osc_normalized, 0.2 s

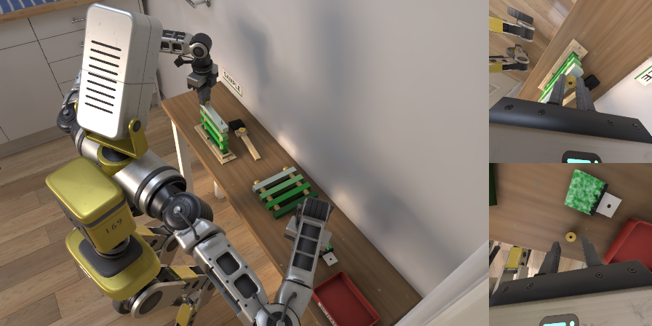R 273 -417 49, 0 0 -100, 24 -97 0, 38. L 455 159 166, 0 0 -100, 99 16 0, 20. Base. Camera -201 -595 973, 50 43 -76, 67 -74 2

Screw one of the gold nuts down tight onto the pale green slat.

[0.000, 0.000, 0.000, 0.000, 0.000, 0.000, 0.31, -0.001, 0.000, -0.001, 0.003, 0.001, -0.694, 1.00, 0.000, 0.000, 0.000]
